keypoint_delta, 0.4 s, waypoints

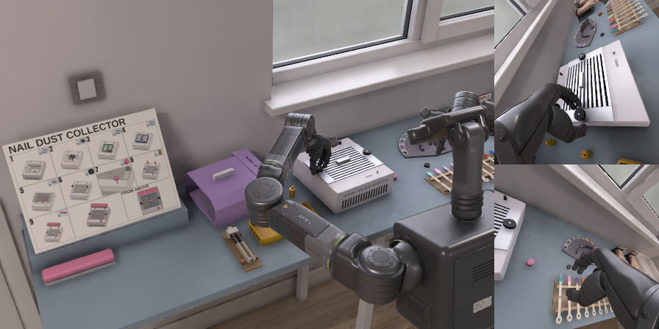R 574 949 1452, 0 100 0, -1 0 100, 38, tips 15 20 124, 23 74 125, 6 74 126, -10 40 66, -21 39 60. L 206 996 1414, -1 100 0, -59 -1 -81, 38, tips 15 -20 124, 24 -73 126, 6 -73 125, -10 -41 66, -21 -40 59. Base. Camera 1099, -1 57 82, 100 2 0

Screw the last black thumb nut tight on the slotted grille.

R501501501499499494499500503t500500500i500501500m500500500r500500500l500500500 L500499500544500484460500514t500500500i500499500m500500500r500500500l500501501 B500500500
